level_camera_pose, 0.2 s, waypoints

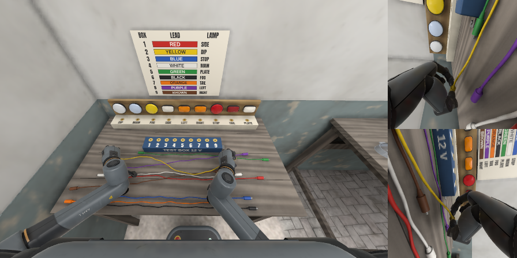R 192 590 314, 67 67 32, -26 -19 95, 0, tips 17 34 107, 25 58 109, 6 44 65, -13 41 57. L -430 588 318, -74 67 6, 10 19 -98, 1, tips 16 -33 107, 25 -57 109, 6 -45 63, -14 -43 56. Base. Head 0 49. Camera 631, 0 75 66, 100 0 0
R548647329567567532474481595000t500500500i500500500m500500500r500500500 L393647329426567506510519402001t500500500i500500500m500500500r500500500 B500500500 E500500

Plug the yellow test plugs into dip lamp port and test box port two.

R548647329568567531475481595000t502506498i499493496m500501498r500501499 L393647330426568506510520402000t502494497i499505498r500502501 E501500
